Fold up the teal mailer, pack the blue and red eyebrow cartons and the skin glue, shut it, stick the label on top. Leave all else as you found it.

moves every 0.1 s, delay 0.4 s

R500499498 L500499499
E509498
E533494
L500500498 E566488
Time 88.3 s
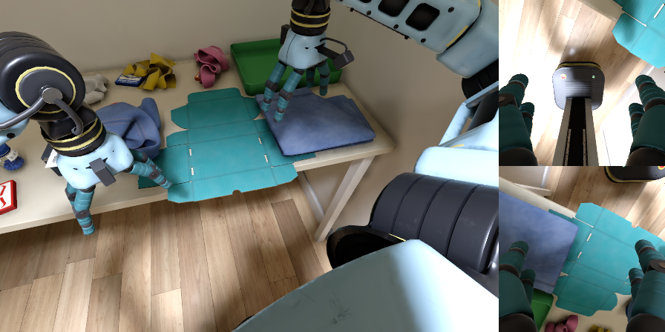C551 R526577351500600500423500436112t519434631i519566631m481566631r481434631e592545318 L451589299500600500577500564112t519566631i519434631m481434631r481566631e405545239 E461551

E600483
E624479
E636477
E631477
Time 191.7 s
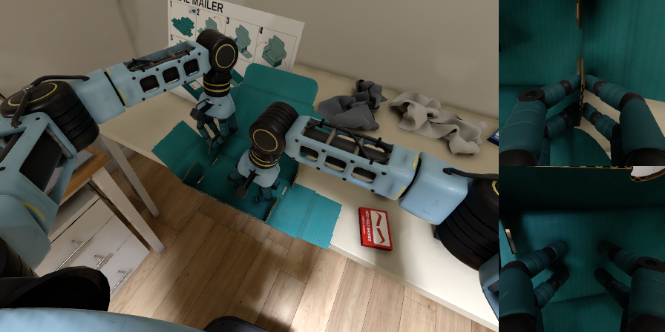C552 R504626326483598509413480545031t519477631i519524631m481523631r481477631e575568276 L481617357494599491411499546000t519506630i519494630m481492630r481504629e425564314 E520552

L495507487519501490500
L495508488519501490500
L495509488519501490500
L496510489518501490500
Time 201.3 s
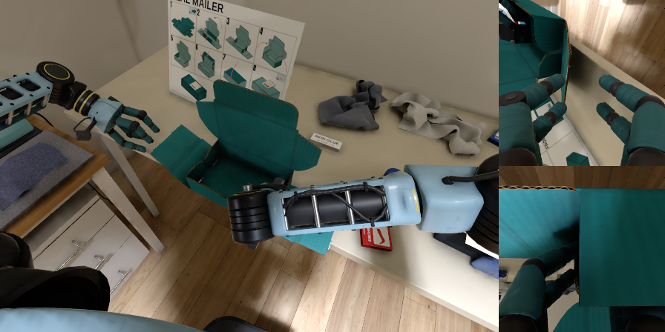C552 R521624318531576558412500547000t519496630i519508630m481500627r481488629e576559277 L438618356577561484440579513036t518526631i519474631m481474631r481526631e395562291 E520552

L530476497504514511500i500499500e507491510
L533477497504515512500e511493515
L536480497505515511500
L538484495504515509500
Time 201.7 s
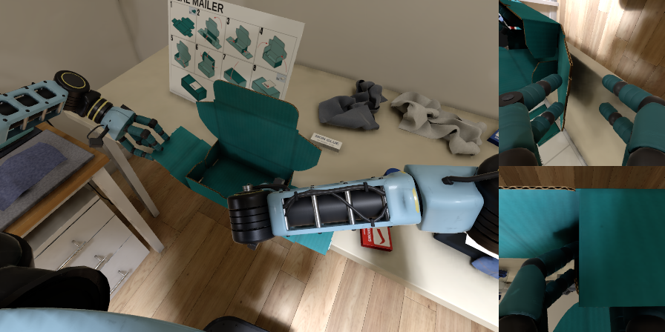C552 R521624318531576558412500547000t519496630i519508630m481500628r481488629e576559277 L445618354573565480437576517043t518530631i519470631m481470631r481529631e395561292 E520552

L535488491503511505500
L531491488
L528495485
Ri500458460m500467471 L527498484
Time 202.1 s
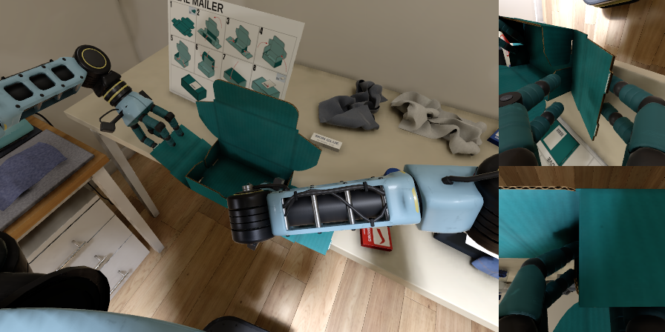C552 R521624318531576558412500547000t519496630i519508630m481500628r481488629e576559277 L455611353559575472432566532044t518530631i519469631m481470631r481529631e399559297 E520552

L526502484
L525506485
L522511487500500501500
L518515489501500502500
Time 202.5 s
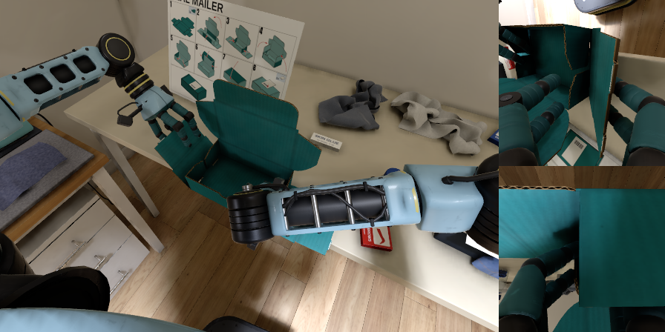C552 R521624318531576558412500547000t519496630i519508630m481500628r481488629e576559277 L466608349555578469432563538044t518530631i519469631m481470631r481530631e400560298 E520552

L514518492503500505500r500500501
L510519494505500508500i500507500m500505500
L507518496506500511500i500511500
L505515497507500513500t500499500i500505500m500505500r500499500
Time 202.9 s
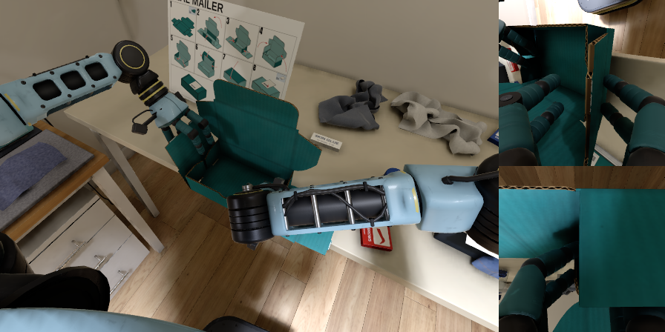C552 R521624318531576558412500547000t519496630i519508630m481500628r481488629e576559277 L474611344554578470432562539045t518531631i519469631m481470631r481531631e401561298 E520552

L503512498509500515500i500505500m500505500
L502509498510500517500m500505500
L501506497510500518500t500492498i500511496m500510497r500487497
L501504495510500519500t500478493i500530486m500528487r500467488e508495508
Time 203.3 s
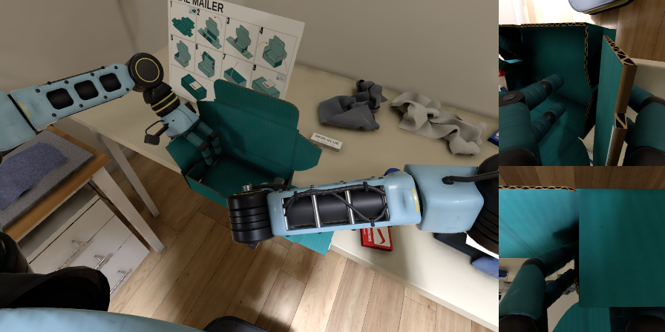C552 R521624318531576558412500547000t519496630i519508630m481500628r481488629e576559277 L476617343546585474426553542039t518532631i519476631m481474631r481532632e402561300 E520552

L503508493511500520500t500468487i500541473m500541474r500454476e511497510
Rt500527482i500458460m500469472 L505509493512500520500t500473487i500534475m500535475r500459475e511497510
L504510494510500518500t500482491m500531477r500468479
L502502498508500513500t500487494i500527480m500524483r500471481
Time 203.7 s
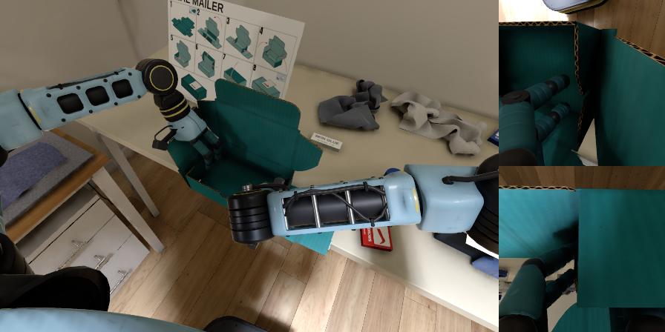C552 R521624318531576558412500547000t519496630i519508630m481499627r481487629e577559277 L476620343530594483418534546026t518527630i519484629m481483630r481526630e404560301 E520552

R502503501501500500500 L500499498t500486493r500470480
L499499499502501504500i500526481m500523484
L498498500t500485492r500469479
L498497501
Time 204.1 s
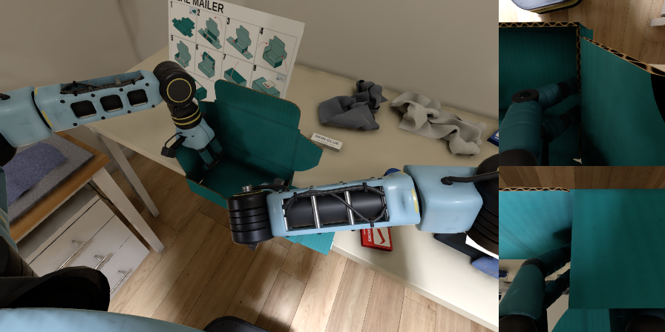C552 R521625318531575558412500547000t519496630i519507630m481500627r481488629e576559277 L476622342511599494413512548000t518512626i519496625m481496624r481512627e407560304 E520552

L498497501i500526480
Lm500523483
hold
L498499501
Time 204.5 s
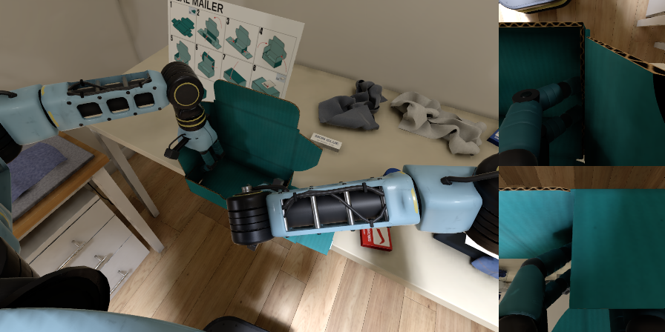C552 R521624318531575558411500546000t519496630i519507630m481500627r481488629e576559277 L475622342506600496413507549000t518512626i519496625m481496625r481512627e407560304 E520552

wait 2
R502503500
L498502500t500490495i500521486m500517489r500476485
L499506500t500496498i500513492m500509495r500483491
L499508500t500501501i500507497m500503499r500490495
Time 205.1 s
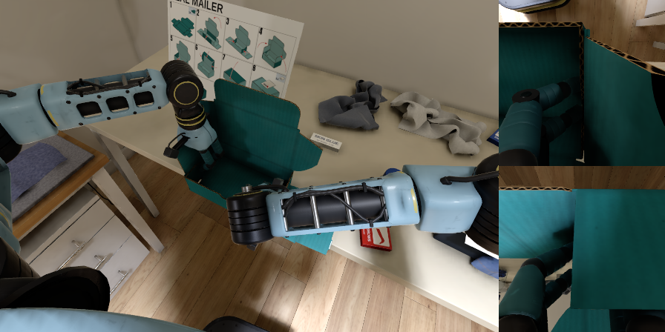C552 R520625318530575558411500546000t519496630i519507630m481500628r481488629e576559277 L475622342506600496413507549000t518512626i519496625m481496625r481512627e407560304 E520552

L499509500t500503502i500503499m500499501r500494497
L499512500t500504502i500501500m500497502r500497498
L499514500t500504501i500499500m500496502r500498499
L499514499t500505501m500498500r500502501
Lt500496500i500508499m500507499r500495500
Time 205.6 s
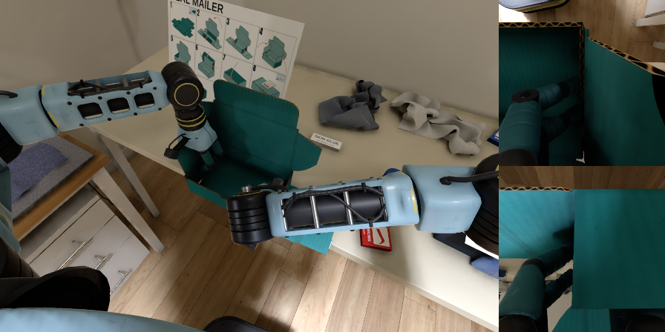C552 R521625319531575558411500546000t519496630i519507630m481500628r481488629e576559278 L475623342506600497413507549003t518514627i519495626m481495626r481513627e407560305 E520552

Lt500496500i500508499m500506499r500496500
Lr500497500
Li500506498
R500501501500500500500 L500501501500500500500m500503499
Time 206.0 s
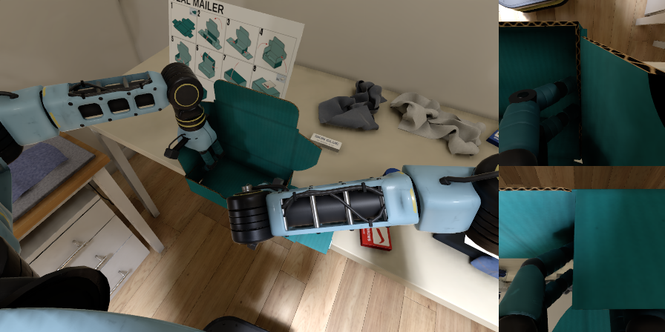C552 R521625319531575558411500546000t519496630i519507630m481500628r481488629e576560278 L475623343506600497413507549009t518517628i519492627m481492627r481512627e407560305 E520552

hold
hold
R501501500
L500502500
Rt499524485i500460465m501471476r501534477 L500504500r500497499
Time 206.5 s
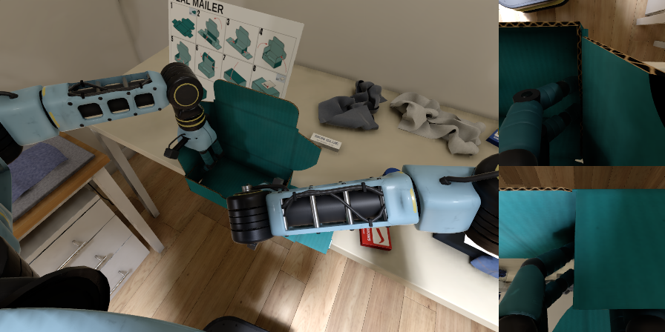C552 R521624319530575558411500546000t519496630i519507630m481500628r481488629e576559278 L475622343506600497413507549004t518514628i519493628m481493628r481513628e407560305 E520552

R502503500501501500500t499519490i501465473m501477484r501527484 L499511499i500505498
R503505501502501500500t499514493i501471480m501484490r501520490 L498517498t500501501
Rt500512495i501475484m501488493r501516493 L498517498
Rt500510496i501478487m501491495r501512495 L498517498499500501500
Rt500508497i501481490m501492496r501509497 Lr500498499
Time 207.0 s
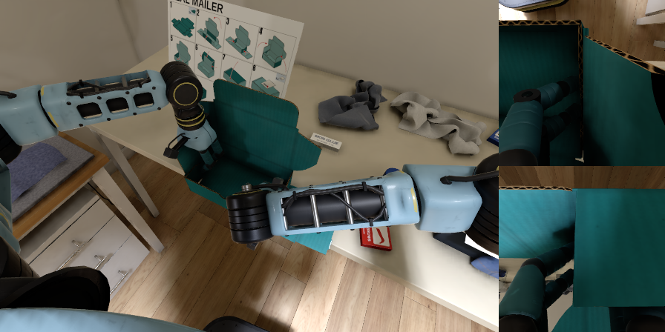C552 R520624318530576558411500546000t518495630i519507630m481500628r481488629e576559278 L475622343506600497413507549004t518514628i519493628m481493628r481513629e407560304 E520552

Ri501483491m501493496r501507497 Lm500502499
Rt500508497i500485492m501494497r501506498
Rt500507498r501506498
R500501502r501506498 L500501502500500500500m500503499
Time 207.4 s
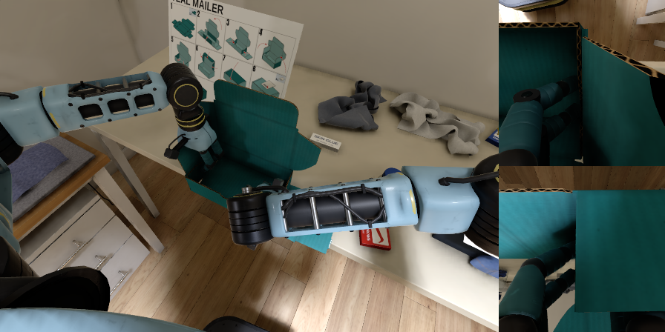C552 R521625319531574559412499547000t518494631i519508630m481502628r481487630e576560279 L475623343506600497413507549006t518515629i519493628m481493628r481512628e407561306 E520552

Rt500507497m501494497
hold
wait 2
Ri500486493m501495498r501506498
Rt500507497m501496498r501505498
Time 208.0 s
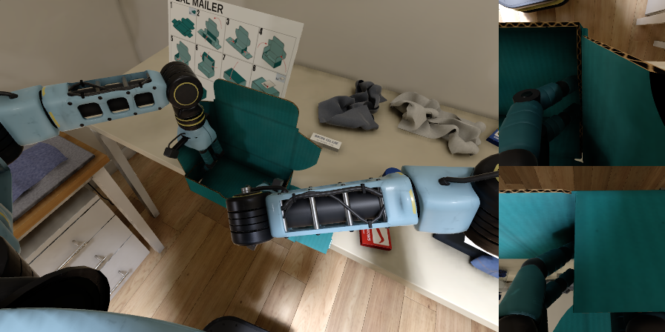C552 R521624319531575559412499547000t518494631i519508630m481502628r481487630e576559278 L475622343506600497413507549006t518515629i519493629m481493628r481512628e407560305 E520552

Ri500487494m501496498r501505498
Rr501505498 L500504499
R502503500 L499511498
R503504500499500500500 L498517496499500501500
R503505500 L498517496i500505498
Ri500487494r501504499
L498517497
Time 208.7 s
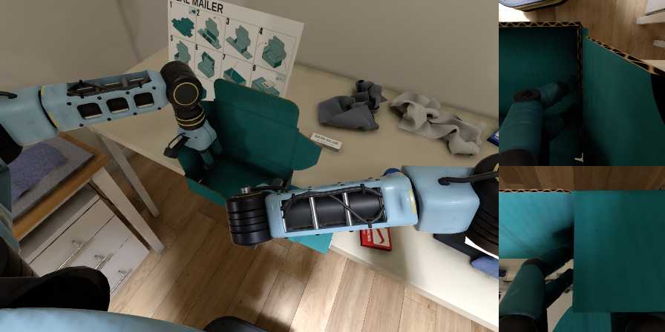C552 R520625319531575559412499547000t518494631i519508630m481502628r481487630e576560278 L475622343506600497413507549006t518515629i519493629m481493628r481513628e407560304 E520552

hold
hold
hold
hold
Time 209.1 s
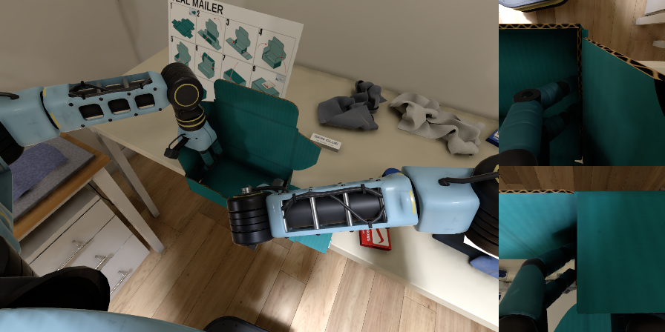C552 R521625319530575559412499547000t518495631i519508630m481502628r481487630e576560278 L475623343506600497413507549006t518515629i519493629m481493628r481512628e407561305 E520552

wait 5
L500501501500500500500
hold
hold
hold
hold
L501500500
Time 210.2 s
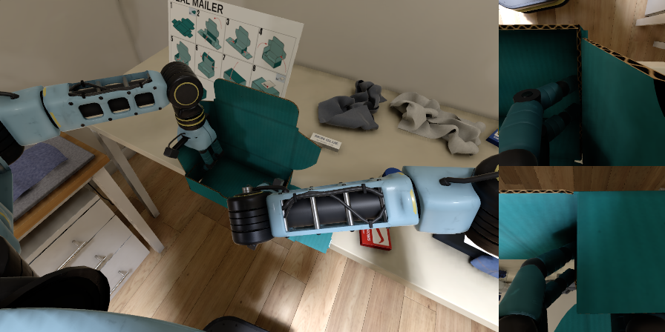C552 R521625319530575559412499547000t518494631i519508630m481502628r481487630e576560278 L475622343506600496413507549006t518515629i519493629m481493628r481512628e407560305 E520552

hold
Lt500497499i500508497m500506498r500495499
hold
L501500499
hold
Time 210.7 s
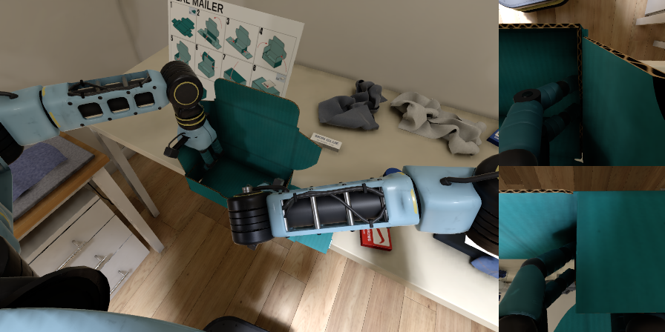C552 R521625319531575559412500547000t518494631i519508630m481502628r481487630e576560277 L475622343506600497413507549006t518515629i519493629m481493628r481513628e407560305 E520552

hold
L500500500i500507497
Lr500494498
Lt500499500i500504499m500503499r500497499
Lt500499500i500501500m500501500r500499500
Lt500502500i500498500m500498500r500502500
Lt500504500i500497500m500496500r500504500
Li500497499
hold
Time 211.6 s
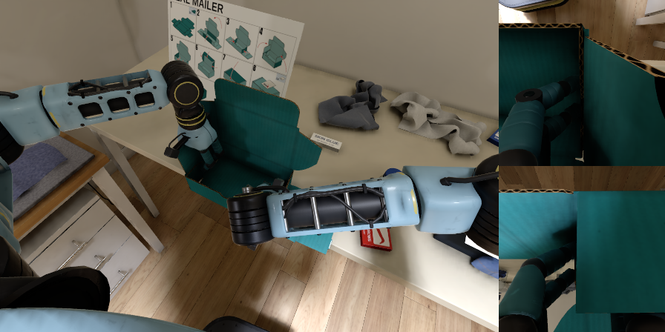C552 R521625318531575559412500547000t518494631i519508630m481502628r481487630e576560277 L475622343506600497413507549003t518513629i519493630m481494629r481513629e407560305 E520552

hold
Lt500498500
L501503499499500498500
L501507498496500495500
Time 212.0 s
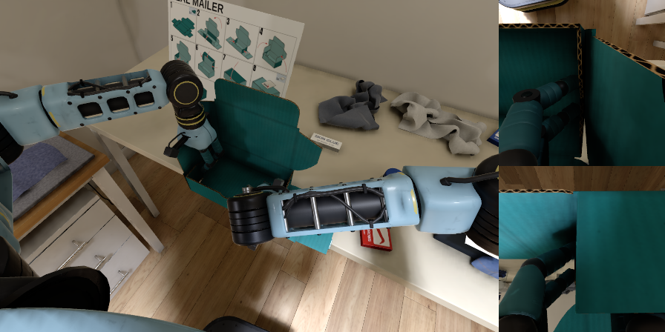C552 R521625318531575559412500547000t518494631i519508630m481502628r481487630e576560277 L475622343506600497413507549010t518517629i519490629m481490629r481517629e407560305 E520552

L501508497494500491500
L502503498493500488500t500498500
L502503497495500492500
L502506496501500502500t500498499r500499500
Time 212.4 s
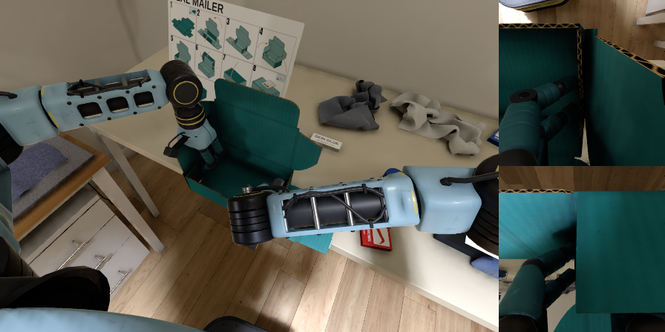C552 R521625319531575559412500547000t518494631i519508630m481502628r481487630e576560277 L475622343508600496413509549010t518516629i519490629m481490629r481517629e407560304 E520552

Ri499488494m499496498r499505498 L502508495505500509500t500504502i500500502m500500502r500499502
L503507495506500511500
L502505497504500508500i500501502m500501502r500498502
L500505498i500503501m500503501r500496501
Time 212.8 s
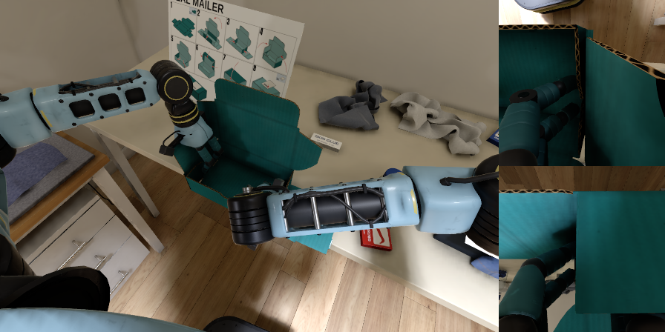C552 R521625319531575559412500547000t518494631i519508630m481502628r481487630e576560277 L475622343516598491414519548010t518515629i519490629m481490629r481517629e405561303 E520552

L498504499i500504500m500505500r500501500
L498503499i500505500m500505500r500501499
L498502499t500488496i500516492m500515492r500482492
Rt501506498i499488495m499496499r499505499 Lt500476489i500531479m500530479r500464480
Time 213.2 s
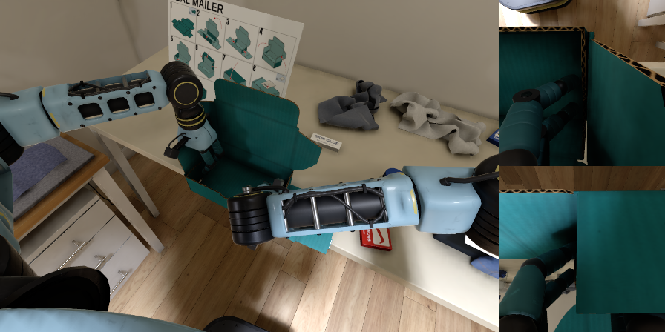C552 R521625319531575559412500547000t518495631i519508630m481502628r481487630e576560278 L475622342506600496413507549013t518520631i519490631m481490631r481516632e407561305 E520552

Lt500469481i500540462m500540462r500455465
L499501500t500475484i500540462
Ri499488495m499496498r499505498 L499501500t500477486
Ri499488495m499496498r499505498 Lr500459466
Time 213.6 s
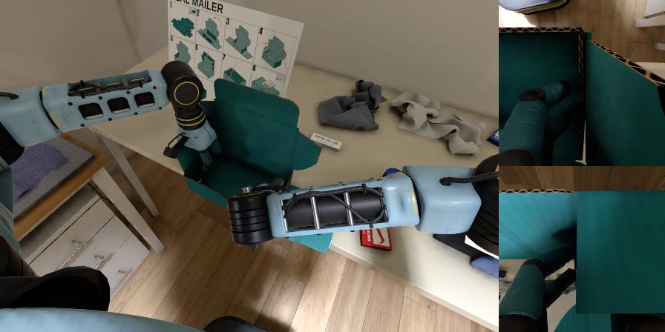C552 R521625319530575559412499547000t518495631i519508630m481502628r481487630e576560277 L475622342505600496413507549000t518511629i519495630m481495630r481512630e407561304 E520552

Ri499488495m499496498r499505498
Ri499488495m499496498r499505498
Ri499488495m499496498r499505499 Lt500481490i500535472m500534472r500465475
Ri499488495m499496498r499505499 L499500500t500493497i500515492m500515492r500485493
Ri499488495m499496498r499505498 L499498500t500501500i500499500m500499500r500501500
Ri499488495m499496498r499505498 L499496500499500497500t500503500i500497500m500497500r500503500
Ri498488495m499496498r499505498 L499494501497500493500t500505500i500496500m500496500r500505500
Ri498488495m499496498r499505498 L498489502494500488500t500515501i500481499m500481499r500513500
Ri498488495m499496498r499505498 L498484504492500485500t500518502i500479499m500478499r500514500
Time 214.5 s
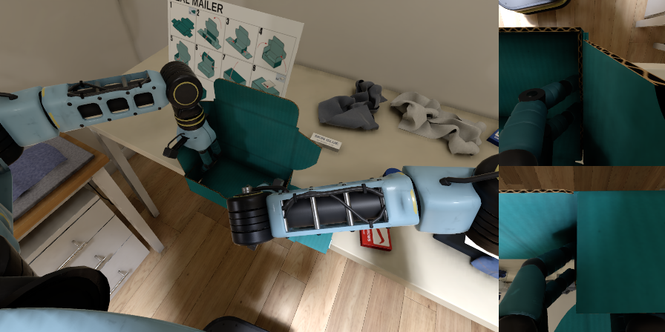C552 R521625318531575559412500547000t518495631i519509630m481502629r481487630e576560277 L474622342506600496413507549002t518511628i519493631m481494631r481512630e407561304 E520552

Ri498488495m499496498r499505498 L496479506491500482500t500511502i500486500m500485500r500510501
Ri498488495m499496497r499505498 L495477507489500481500t500500501i500495500m500495500r500503500
Ri498488495m499496497r499505498 L490477509489500480500
Ri498488495m499496498r499505499 L487476510489500479500i500501500r500499500
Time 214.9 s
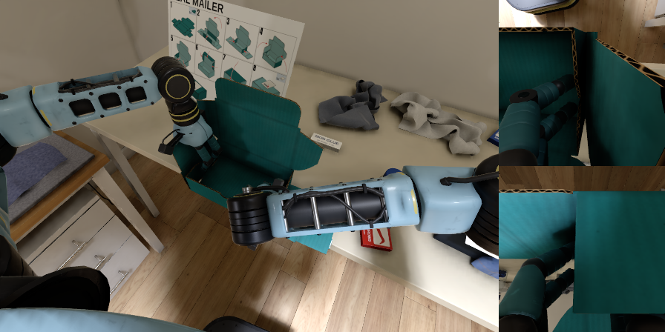C552 R521625318531575559412500547000t518495631i519508630m481502629r481487630e576560277 L474619343517598490414519548031t518526630i519478631m481479631r481523631e404560302 E520552

Ri498488495m499495498r499504498 L481476512489500479500t500499500m500501500r500498500
Ri498488495m499495498r499504498 L477476513488500479500t500493499i500511498m500511498r500489498
Ri498488495m499495498r498504498 L474476515489500480500t500488497i500519495m500519495r500481495
Ri498488495m499496498r498505498 L472476516490500481500t500502501i500498501m500498501r500502501
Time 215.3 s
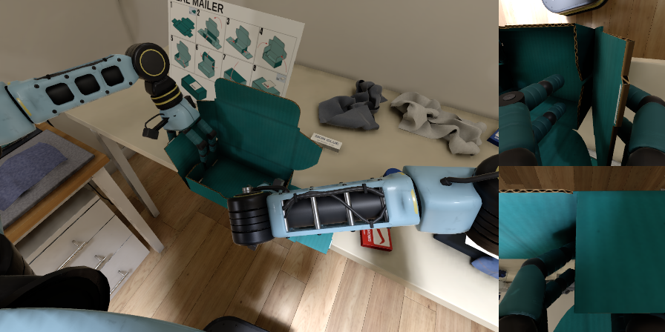C552 R521625318531575559411500547000t518495631i519508630m481502628r481487630e576560277 L471611345538590478422544544037t518526631i519473631m481473631r481527631e401559299 E520552

Ri498488495m499496498r498505498 L469476517491500484500r500508502
Ri498488495m498496498r498505498 L467477518493500487500
Ri498488495m498496498r498505498 L475483514495500492500
Ri498488495m498496498r498505498 Li500498500
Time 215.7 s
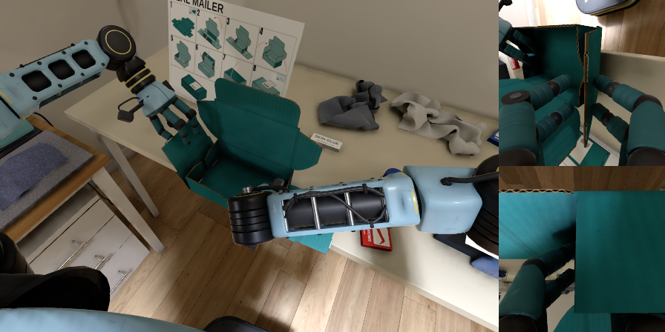C552 R521625318531575559411500547000t518495631i519508630m481502628r481486630e576560277 L463603350558574467435567536018t518519630i519485629m481485628r481516629e400560298 E520552

Ri498488495m498496498r498505499
Ri498488495m498496498r498505499 L500499499
Ri498488495m498496498r498505498
Ri498488495m498496498r498505498 L500499499500500500500
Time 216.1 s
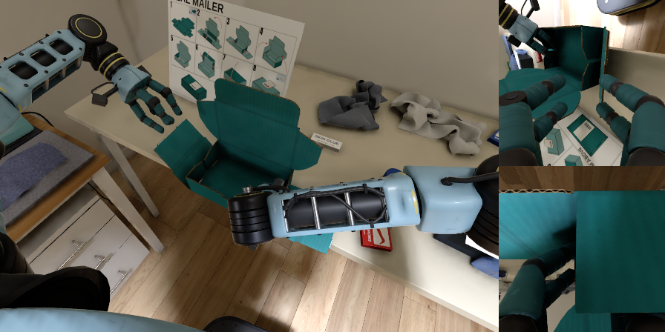C552 R521625318531575559411500547000t518495631i519508630m481502628r481487630e576560277 L454596355567564463444577531035t518526632i519474631m481474631r481526631e403560301 E520552

Rt502507497i498488495m498496498r498505498 L495504499500498500500e497497498
Ri498488495m498496498r498505498 L483513499500493500500
Ri498488495m498496498r498505498 L472522498500488500500
Ri498488495m498496498r498505498 L465527498500485499500
Ri498488495m498496498r498505499 L466531497500484499500
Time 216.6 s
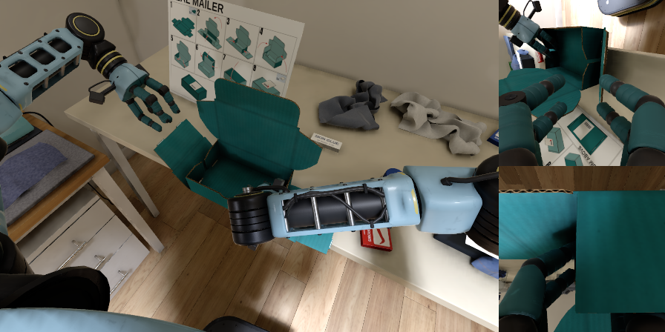C552 R521625318531575559412500547000t518495631i519508630m481502628r481487630e576560277 L454596355567564462444577531036t518526632i519474631m481474631r481526631e403560300 E520552

Ri498488495m498495498r498505499 L472535498500484500500
Ri498488495m498495498r498505498 L482540497500486500500
Ri498488495m498496498r498505498 L494543496500489500500
Ri498488495m498496497r498505498 L502537495500492500500
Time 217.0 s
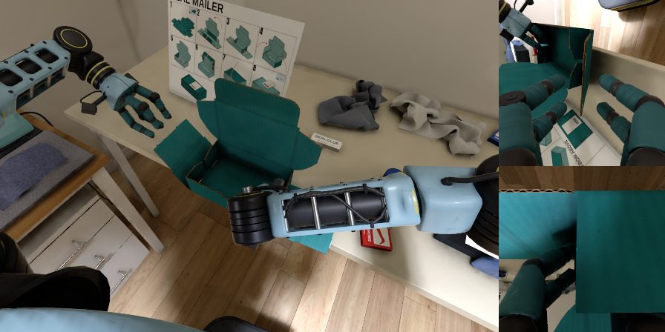C552 R521625318531575559411500547000t518495631i519508630m481502628r481487630e577559277 L445603355572563471441577523036t518526632i519474631m481474631r481526631e397560294 E520552

Ri498488495m498496497r498505498 L504524496
Ri498488495m498495498r498505498
Ri498488495m498495498r498504498
Ri498488495m498495498r498504498
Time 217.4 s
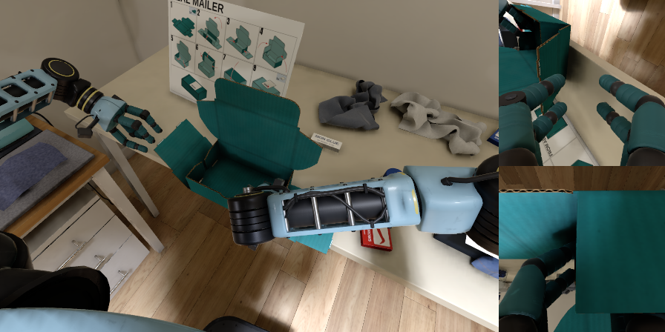C552 R521625318531575559411500546000t518495631i519509630m481502628r481487630e577560277 L440617354576563482439578514036t518526632i519474631m481474631r481526631e394561290 E520552

Ri498488495m498495498r498504499
Ri498488495m498496498r498505499
Ri498488495m498496498r498505498
Ri498488495m498496498r498505498 L501499499
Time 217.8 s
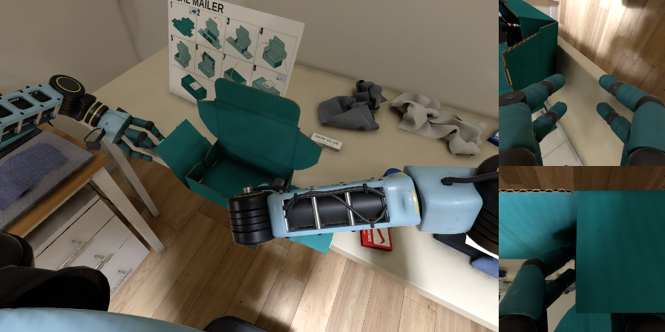C552 R521625318531575559411500546000t518495631i519509630m481502628r481486630e577560277 L440621354576563485438578512036t518526632i519474631m481474631r481526631e394562290 E520552

Ri498488495m498496498r498505498
Ri498488495m498496498r498505498 L501499499
Ri498488495m498496498r498505498
Ri498488495m498496498r498505498
Ri498489495m498496498r498505499
Ri498489495m498496498r498505499
Ri498489495m498496498r498505498 L502499499t500504500i500496500m500496500r500504500
Ri498488495m498496498r498505498 L509494498501504502500
Ri498488495m498496498r498505498 L518488496502508505500
Ri498489495m498496498r498505498 L524483496502511507500
R502504500i498489495m498496498r498505498 L525482497502512508500
Ri498489496m498496498r498505499 L524482497503511509500
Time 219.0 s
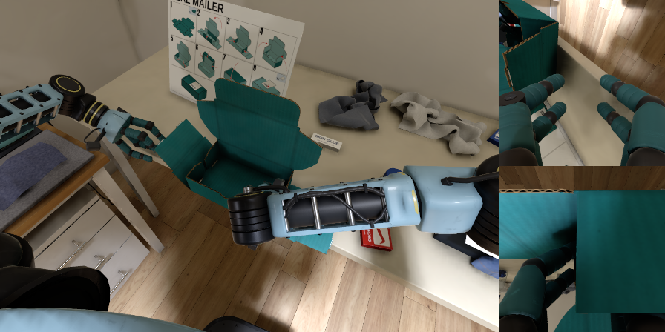C552 R521625318531575559411500547000t518495631i519509630m481502628r481487630e577559277 L441620353576563484438577513041t518529632i519472631m481472631r481528631e394561290 E520552

Ri498488496m498495498r498504499 L525482498503511509500
Ri498488496m498495498r498505499 L530484496504513509500
Ri498489495m498496498r498505498 L535486495503515508500e515497518
Ri498489495m498496498r498505498 L536489492503512506500e512497514
